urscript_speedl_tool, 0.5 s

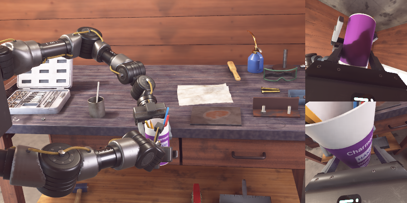R -23 744 1223, 11 50 86, 99 0 -13, 102. L -24 684 1225, 21 50 -84, 97 0 24, 73. Camera 1609, -2 41 91, 100 6 0

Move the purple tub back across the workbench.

speedl(in_tool([-0.002, -0.001, -0.011, 0.00, 0.00, 0.00]), a=5) # right
rq_move(19) # right
speedl(in_tool([0.000, 0.000, 0.000, 0.00, 0.00, 0.00]), a=5) # left
rq_move(92) # left
